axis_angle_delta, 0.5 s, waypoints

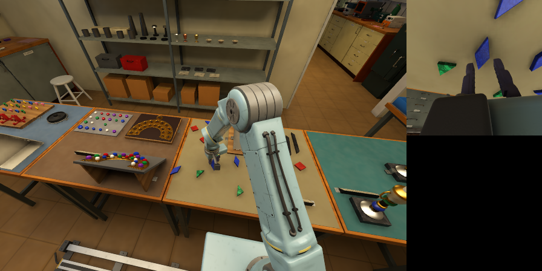R 494 239 43, 0 -1 -100, 57 -82 0, 32. Base. Camera 20 198 703, 70 12 -71, 17 -99 0

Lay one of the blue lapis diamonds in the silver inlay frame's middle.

position: 0.1 -0.1 -2.4
base: 0.0 0.0 0.0
